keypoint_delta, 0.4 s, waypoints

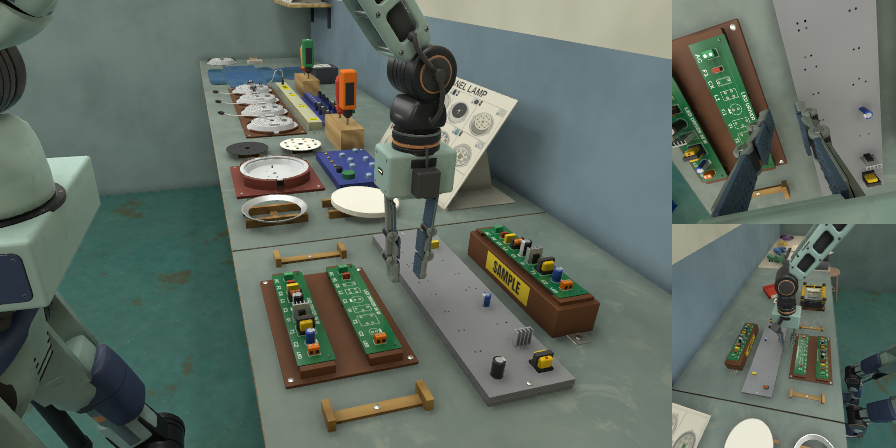R 107 387 644, 0 100 0, 97 0 25, 30. Base. Camera 467, 0 45 90, 100 0 0

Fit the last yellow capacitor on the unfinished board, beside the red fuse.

R568509651500500502500500501 B500500500
